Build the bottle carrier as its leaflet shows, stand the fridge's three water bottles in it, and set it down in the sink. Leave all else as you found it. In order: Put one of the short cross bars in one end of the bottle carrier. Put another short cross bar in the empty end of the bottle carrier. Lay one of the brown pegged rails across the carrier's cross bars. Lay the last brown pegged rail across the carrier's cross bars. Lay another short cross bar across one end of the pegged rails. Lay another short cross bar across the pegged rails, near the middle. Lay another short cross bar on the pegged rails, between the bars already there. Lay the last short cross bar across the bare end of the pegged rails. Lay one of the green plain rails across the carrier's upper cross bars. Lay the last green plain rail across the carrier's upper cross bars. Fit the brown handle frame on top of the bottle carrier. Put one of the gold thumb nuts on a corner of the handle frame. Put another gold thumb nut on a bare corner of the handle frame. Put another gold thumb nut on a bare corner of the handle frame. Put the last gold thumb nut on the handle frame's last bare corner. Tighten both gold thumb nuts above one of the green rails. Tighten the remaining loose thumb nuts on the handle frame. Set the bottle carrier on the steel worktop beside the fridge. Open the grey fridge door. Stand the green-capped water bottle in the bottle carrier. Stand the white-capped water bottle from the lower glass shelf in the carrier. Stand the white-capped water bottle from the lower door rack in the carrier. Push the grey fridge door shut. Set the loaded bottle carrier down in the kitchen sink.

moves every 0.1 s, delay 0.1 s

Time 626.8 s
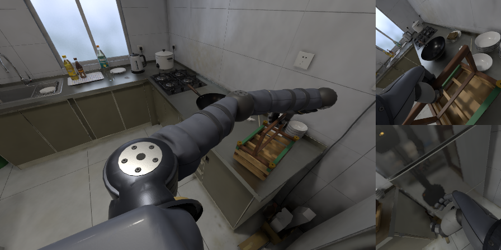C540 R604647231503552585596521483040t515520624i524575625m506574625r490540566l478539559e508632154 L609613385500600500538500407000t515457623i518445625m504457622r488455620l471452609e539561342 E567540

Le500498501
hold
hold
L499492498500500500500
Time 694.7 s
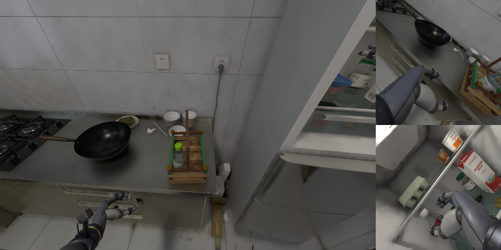C539 R645527378443500582582500557056t515512624i524582625m506582625r490540566l478539559e635575262 L445647311567551554571479432056t515489625i524418626m506417626r490460566l478461559e424629189 E487539

R502502525
R501502513
hold
hold
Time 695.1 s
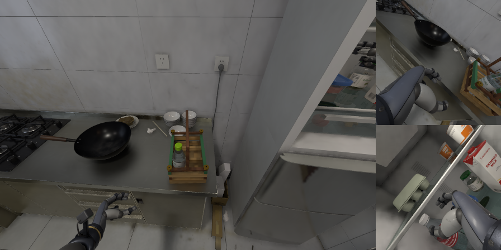C539 R646527390443500582582500557056t515512624i524582625m506582625r490540566l478539559e636563266 L445647311567551554571479432056t515489625i524418626m506417626r490460566l478461559e424629189 E487539

hold
hold
hold
R500500500
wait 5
R499500501
R498500501
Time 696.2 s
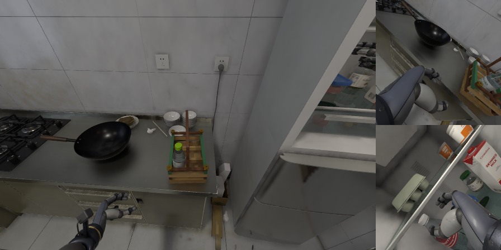C539 R646527390444500583583500556056t515512624i524582625m506582625r490540566l478539559e636563266 L445647311567551554571479432056t515489625i524418626m506417626r490460566l478461559e424629189 E487539

hold
hold
hold
R495499503t500502500i500499500m500499500
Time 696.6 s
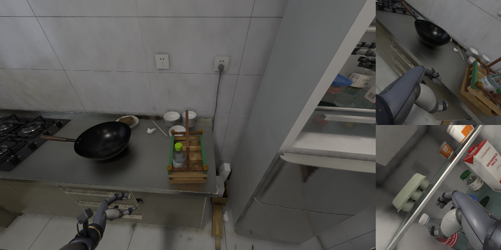C539 R645527390443500583583500557056t515512624i524582625m506582625r490540566l478539559e636563266 L445647311567551554571479432056t515489625i524418626m506417626r490460566l478461559e424629189 E487539

R489499507t501507500i499497501m500497500r500500499l500500499
R485499511t500504500r499500500l501500500
R484500514t500503500i500498500
R486499516t500506499i500496499m500496499r500500499l500500499
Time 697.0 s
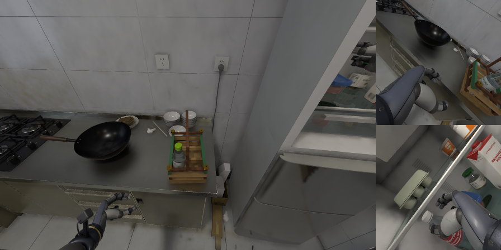C539 R641527394444500583583500556049t515516624i523580626m506580625r490540566l479539559e636560267 L444647311567551554571479432056t515489625i524418626m506417626r490460566l478461559e423629189 E487539

R488500516t500501500i500499500m500499500r501500500l500500501
R491500513t500505500i500497500m500497500r500500499l500500499
R493500511t500497500i500499500m500500501r500500501l500500501
R496500506t500497500
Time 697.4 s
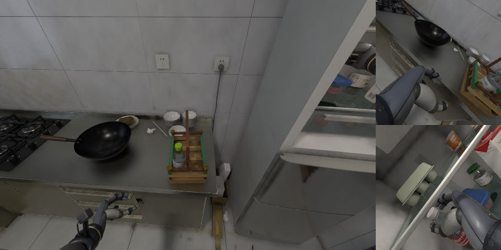C539 R636527400443500583583500557042t515520624i523577625m506577625r490540565l479539559e635551270 L445647311567551554571479432056t515489625i524418626m506417626r490460566l478461559e424629189 E487539

R498500502i500501500
hold
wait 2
Rt500504500i500496500m500495499
Rt500505500i500495500m500494499
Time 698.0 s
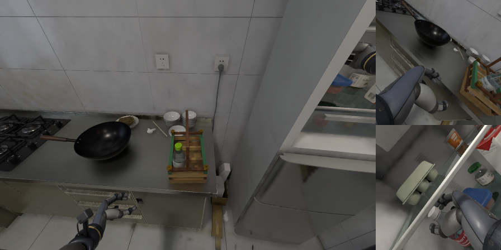C539 R635527401444500583583500556046t515517624i524577625m506578626r490540566l478539560e634549271 L444647311567551554571479432056t515489625i524418626m506417626r490460566l478461559e423629189 E487539

Ri500495500m500495500
Rt500503500i500495500m500496500
Rt500503500i500495500m500495500
Ri500495500m500495500
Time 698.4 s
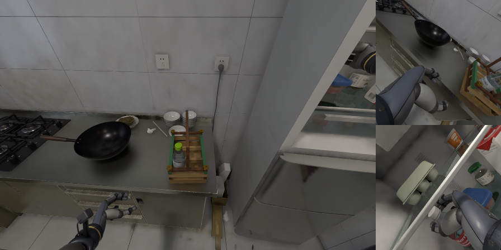C539 R635527401444500583583500556035t515521624i523571625m506571625r490540566l478539560e635549271 L445647311567551554571479432056t515489625i524418626m506417626r490460566l478461559e424629189 E487539

Rt500503500i500495500m500495500
Rt500503500i500495500m500495500
Rt500504500i500499500m500495500
Rt500500501i500499500m500499500
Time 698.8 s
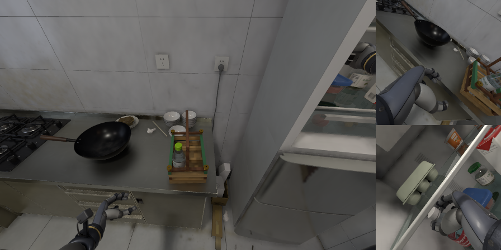C539 R635527401444500583583500556027t515524624i524566626m506565625r490540566l478539560e635549271 L444647311567551554571479432056t515489625i524418626m506417626r490460566l478461559e423629189 E487539

Rt501508498i499495498m500497498r500500499l501500499
Rt502516496i499491498m499493497r500500497l501500497
Rt502521494i499489497m499491496
Rr500500497l501500497
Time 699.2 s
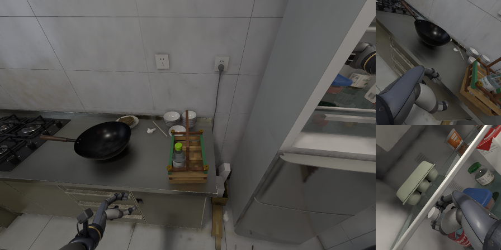C539 R635527401444500583583500556023t515526624i524565625m506564625r490540565l479539559e635549271 L444647311567551554571479432056t515489625i524418626m506417626r490460566l478461559e423629189 E487539

Rt502513497i499491498m500492498r500500497
Rr500500497l500500498
Rr500500497l500500498
Rr500500497l500500498
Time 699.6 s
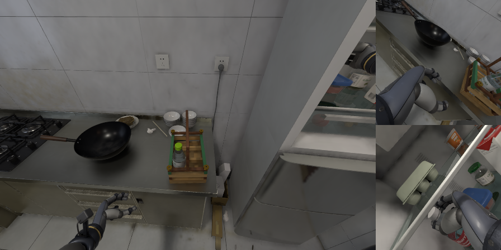C539 R635527401444500583583500556022t515526624i524564626m506563626r490540561l479539555e635549271 L445647311567551554571479432056t515489625i524418626m506417626r490460566l478461559e424629189 E487539

R500495498
R499492495t502514496r500501498l500501498
R498492483t502516496m499493497
R496495469500500500500t503518495i498491497m499492496
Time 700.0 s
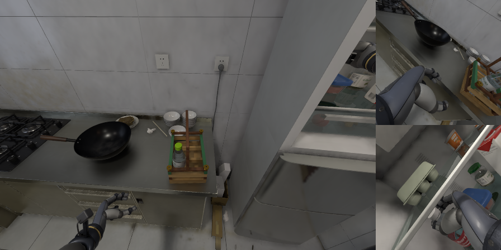C539 R635526400444500583583500556022t514526624i524564626m506563626r490540558l479540553e635550270 L444647311567552554571479432056t515489625i524418626m506417626r490460566l478461559e423629189 E487539

R495497459t504520494i498490496m500491495r499501499l500501499e503550483
R495497456t504521494e499549484
R495498455500500500500m500491496r500501499l500501499
R493497456m499492497r500502499
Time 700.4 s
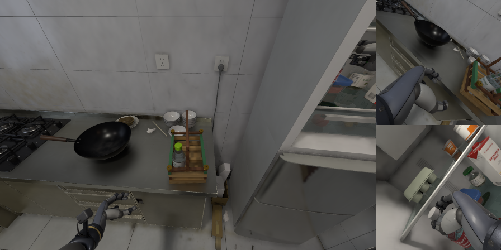C539 R634525385444500583583500556022t515526624i523564625m507562624r490541557l478541552e636569264 L444647311567552554571479432056t515489625i524418626m506417626r490460566l478461559e423629189 E487539

R493499456
R494499456
R494498455e492526486
R494498455e492523485
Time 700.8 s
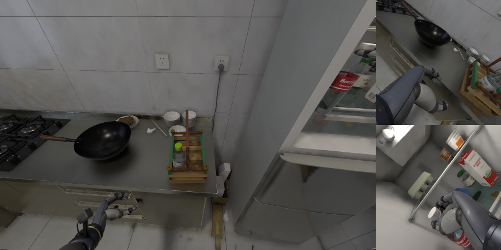C539 R632525366444500583583500556022t514526624i523563625m506562625r490543556l478542551e632585259 L444647311567552554571479432056t515489625i524418626m506417626r490460566l478461559e423629189 E487539

R494499456e492521486
R494499457
R493499459
R494498464
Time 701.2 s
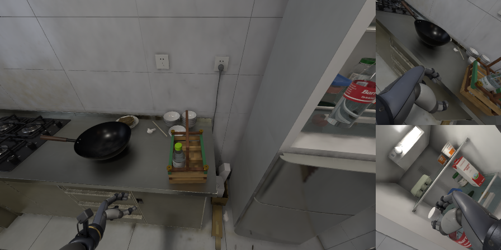C539 R631525348444500583583500556022t514527624i523564625m506562625r490543556l478542551e629595253 L444647311567551554571479432056t515489625i524418626m506417626r490460566l478461559e423629189 E487539

R495498474
R496499483
R498499492
hold
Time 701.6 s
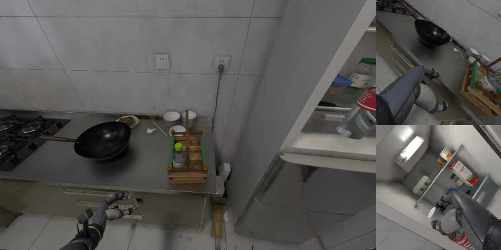C539 R629525336444500583583500556022t514527624i523564625m506562625r490543556l478542551e626599251 L444647311567551554571479432056t515489625i524418626m506417626r490460566l478461559e423629189 E487539

hold
hold
R495501501
R491504502500498500500
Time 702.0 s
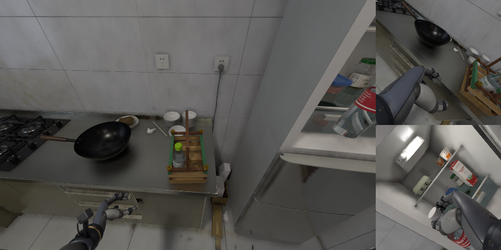C539 R629525335444500583583500556022t514527624i523564625m506562625r490543556l478542551e626599250 L444647311567552554571479432056t515489625i524418626m506417626r490460566l478461559e423629189 E487539

R484509505500497500500t505521493
R477514507500495500500
R468520510500494500500e492513493
R461524513500493500500e490515492
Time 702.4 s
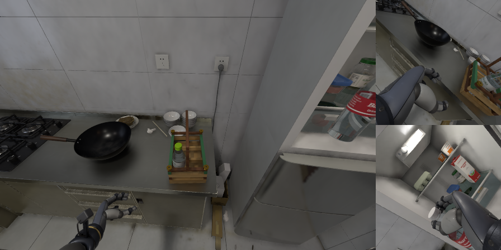C539 R622529337440500580580500560021t515527624i523564625m506562625r490543556l478542551e624602250 L444647311567552554571479432056t515489625i524418626m506417626r490460566l478461559e423629189 E487539

R457527514500492500500e489515494
R456528514500491500500e488515495
R456529516500491500500e489514497
R457528517500491500500e490512499
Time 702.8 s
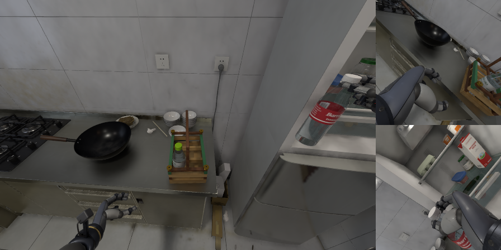C539 R605540343432500573573500568021t515527624i523564625m506562625r490543556l478542551e620609247 L444647311567552554571479432056t515489625i524418626m506417626r490460566l478461559e424629189 E487539

R457528519500491500500e492510502
R458527521500491500500
R459527524500491500500
R461527526500492500500
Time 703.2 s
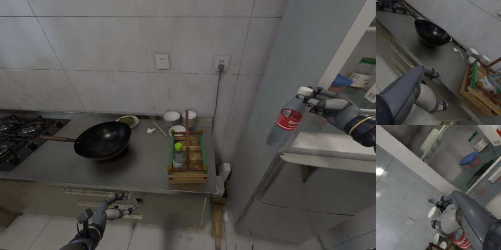C539 R586552351423500563563500577021t515527624i523564625m506562625r490543556l478542551e616613248 L445647311567552554571479432056t515489625i524418626m506417626r490460566l478461559e424629189 E487539

R462527529500492500500t503520494i499488497
R464527531499492500500
R465526534499492500500
R467525536500493499500
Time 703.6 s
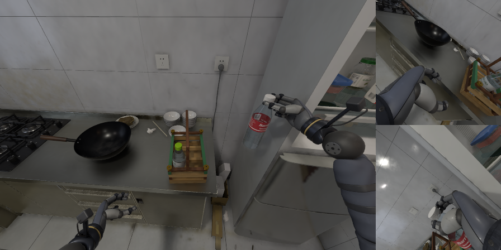C539 R569564363415500553553500585021t515527624i524564625m506562625r490543556l478542551e613615255 L444647311567552554571479432056t515489625i524418626m506417626r490460566l478461559e424629189 E487539

R468524538500493499500
R468524538500493500500
R469523539500493500500
R469523539500493500500
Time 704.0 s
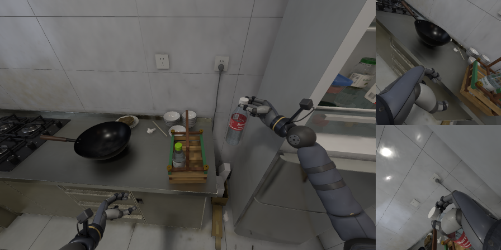C539 R555575378410500543543500590021t515527624i524564625m506563625r490543556l478542551e610615268 L444647311566552554571479433056t515489625i524418626m506417626r490460566l478461559e424629189 E487539

R469523539500493500500
R469523537499494500500
R469519533499495500500
R468514529500496500500
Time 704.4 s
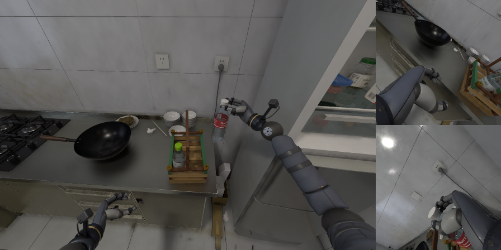C539 R541585393406500534534500594021t515527624i524564625m506563625r490543556l478542551e604612283 L444647311566552554571479433056t515489625i524418626m506417626r490460566l478461559e424629189 E487539

R469508523500497500500
R470504517
R472502512
R474500510500500500500
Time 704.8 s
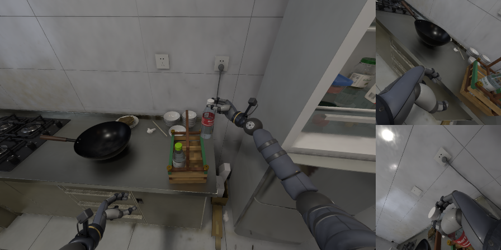C539 R527590403404500529529500596021t514527624i524564625m506563625r490543556l478542551e593612294 L445647311567552554571479433056t515489625i524418626m506417626r490460566l478461559e424629189 E487539

R475499508
R477498507
R482499505
R488499504
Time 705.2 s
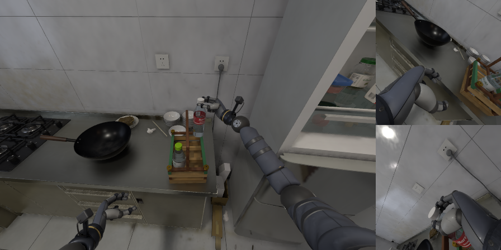C539 R516590407404500529529500596021t515527624i524564625m506563625r490543556l478542551e584613298 L445647311567551554571479432056t515489625i524418626m506417626r490460566l478461559e424629189 E487539

R494499502
hold
hold
hold
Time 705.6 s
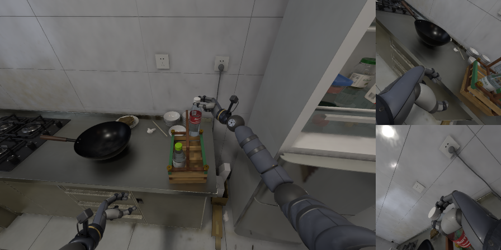C539 R513590408404500529529500596021t515527624i524564625m506563625r490543556l478542551e581613300 L445647311567551554571479432056t515489625i524418626m506417626r490460566l478461559e424629189 E487539

hold
R500499499
hold
hold
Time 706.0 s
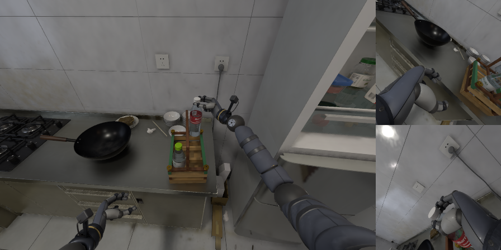C539 R513590408404500529529500596021t515527624i524564625m506563625r490543556l478542551e581613300 L445647311567551554571479432056t515489625i524418626m506417626r490460566l478461559e424629189 E487539

hold
hold
hold
R501499499
